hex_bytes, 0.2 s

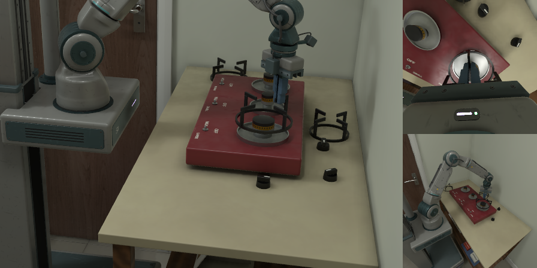R 226 649 1618, 0 100 0, 59 0 -81, 4. Base. Camera 1627, 1 42 91, 100 -3 0

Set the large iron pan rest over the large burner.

7FC7F68CC800800800FFF800800800
